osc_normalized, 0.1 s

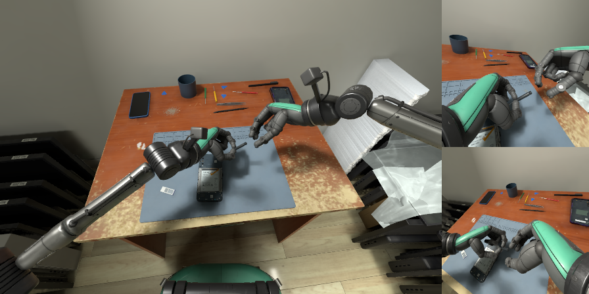R 466 -88 889, -29 65 -70, 96 21 -20, 19, tips 15 16 124, 21 49 123, 4 50 122, -9 33 67, -19 34 62. L 459 -42 833, 0 -80 -60, -100 0 0, 0, tips 18 -36 106, 19 -53 108, 7 -44 67, -10 -41 61, -21 -40 55. Base. Head 0 44. Camera 148 0 1258, 60 0 -80, 0 -100 0

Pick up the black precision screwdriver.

[0.000, 0.014, -0.016, 0.000, 0.000, 0.000, 0.60, 0.000, 0.000, 0.000, 0.000, 0.000, 0.000, 0.000, 0.000, 0.000, 0.000, 0.000, 0.000, 0.000, 0.000, 0.000, 0.000, 0.000, 0.000, 0.000, 0.000, 0.000, 1.00, 0.000, 0.000, 0.000, 0.000, 0.000, 0.000, 0.000, 0.000, 0.000, 0.000, 0.000, 0.000, 0.000, 0.000, 0.000, 0.000, 0.000, 0.000, 0.000, 0.000]
